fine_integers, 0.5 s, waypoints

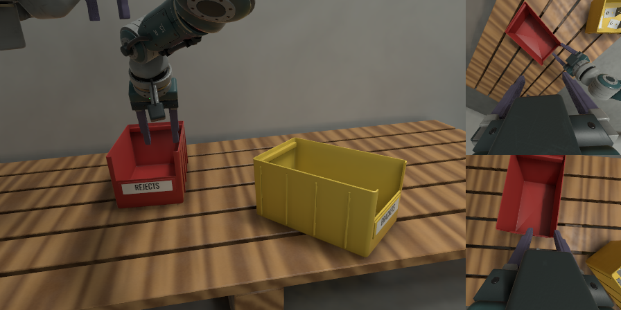R 378 75 280, 36 38 -85, 70 -72 -2, 44. L 356 150 518, 0 0 -100, 0 -100 0, 80. Camera -76 -444 501, 74 56 -37, 58 -81 -5
37811,7536,28002,-26224,-10536,-7209,4400,35569,14978,51761,31411,12,-11,8000

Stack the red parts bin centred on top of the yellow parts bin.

41187,6271,29202,-25333,-9250,-9751,4400,35559,14913,51748,31410,13,-12,8000
